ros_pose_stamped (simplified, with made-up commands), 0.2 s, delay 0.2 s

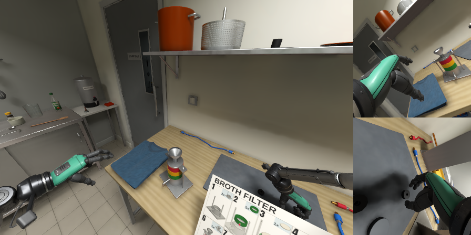R 299 -558 48, -32 11 -94, -29 -96 -1, 42, tips 15 18 125, 24 75 125, 6 76 125, -10 40 66, -21 39 60. L 448 249 285, 48 -47 -74, -52 53 -67, 96, tips 15 12 123, 24 -105 124, 6 -106 125, -10 -40 66, -21 -39 60. Base. Camera 91 -11 684, 88 -11 -46, -12 -99 0
right_pose: {position: {x: 0.2992, y: -0.5576, z: 0.0481}, orientation: {x: -0.975, y: 0.146, z: 0.167, w: 0.030}}
right_gripper: {position: 0.0424}
right_thumb: {thumb_x: 0.0147, thumb_y: 0.0182, thumb_z: 0.1245}
right_index: {index_x: 0.0236, index_y: 0.0754, index_z: 0.1253}
right_middle: {middle_x: 0.0062, middle_y: 0.0757, middle_z: 0.1250}
right_ring: {ring_x: -0.0099, ring_y: 0.0402, ring_z: 0.0660}
right_little: {little_x: -0.0212, little_y: 0.0391, little_z: 0.0596}
left_pose: {position: {x: 0.4484, y: 0.2492, z: 0.2850}, orientation: {x: -0.356, y: 0.862, z: -0.331, w: 0.141}}
left_gripper: {position: 0.0960}
left_thumb: {thumb_x: 0.0151, thumb_y: 0.0123, thumb_z: 0.1230}
left_index: {index_x: 0.0238, index_y: -0.1054, index_z: 0.1243}
left_middle: {middle_x: 0.0059, middle_y: -0.1061, middle_z: 0.1253}
left_ring: {ring_x: -0.0097, ring_y: -0.0398, ring_z: 0.0661}
left_little: {little_x: -0.0209, little_y: -0.0389, little_z: 0.0595}
base: {forward: 0.0000, left: 0.0000, turn_left: 0.000}

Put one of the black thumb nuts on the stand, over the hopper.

right_pose: {position: {x: 0.2977, y: -0.5553, z: 0.0301}, orientation: {x: -0.975, y: 0.146, z: 0.167, w: 0.030}}
right_gripper: {position: 0.0420}
right_thumb: {thumb_x: 0.0146, thumb_y: 0.0184, thumb_z: 0.1241}
right_index: {index_x: 0.0237, index_y: 0.0748, index_z: 0.1253}
right_middle: {middle_x: 0.0062, middle_y: 0.0759, middle_z: 0.1250}
right_ring: {ring_x: -0.0099, ring_y: 0.0406, ring_z: 0.0664}
right_little: {little_x: -0.0209, little_y: 0.0388, little_z: 0.0601}
left_pose: {position: {x: 0.4486, y: 0.2492, z: 0.2849}, orientation: {x: -0.356, y: 0.862, z: -0.331, w: 0.141}}
left_thumb: {thumb_x: 0.0151, thumb_y: 0.0120, thumb_z: 0.1231}
left_index: {index_x: 0.0231, index_y: -0.1056, index_z: 0.1243}
left_middle: {middle_x: 0.0060, middle_y: -0.1062, middle_z: 0.1253}
left_ring: {ring_x: -0.0098, ring_y: -0.0399, ring_z: 0.0658}
left_little: {little_x: -0.0206, little_y: -0.0389, little_z: 0.0595}
